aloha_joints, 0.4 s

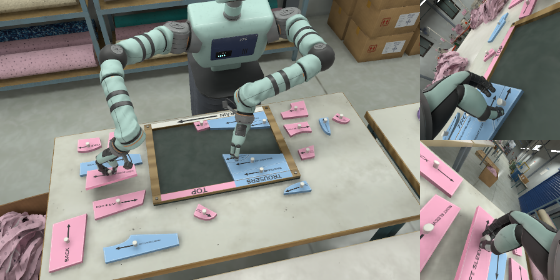R joints 113 78 -112 73 -133 109 -95, 579 -530 56, 0 0 -100, -24 -97 0, 5, tips 13 30 105, 20 49 105, 5 46 106. L joints 115 29 -88 88 -134 70 -130, 580 -98 48, 0 0 -100, -91 42 0, 33, tips 13 -17 105, 20 -62 105, 5 -62 106. Torso joints 126. Base. Camera 1296 -329 990, -64 12 -76, 20 98 -1
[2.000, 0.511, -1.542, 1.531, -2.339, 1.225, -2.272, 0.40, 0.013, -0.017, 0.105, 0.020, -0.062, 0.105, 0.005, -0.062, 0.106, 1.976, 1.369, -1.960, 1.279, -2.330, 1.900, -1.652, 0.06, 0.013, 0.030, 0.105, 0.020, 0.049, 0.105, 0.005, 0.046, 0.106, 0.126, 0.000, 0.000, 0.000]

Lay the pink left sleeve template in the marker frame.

[1.994, 0.565, -1.544, 1.504, -2.308, 1.216, -2.309, 0.40, 0.013, -0.016, 0.105, 0.020, -0.061, 0.105, 0.005, -0.062, 0.106, 2.056, 1.374, -1.994, 1.443, -2.375, 2.017, -1.592, 0.00, 0.013, 0.035, 0.103, 0.019, 0.047, 0.104, 0.005, 0.044, 0.104, 0.126, 0.000, 0.000, 0.000]
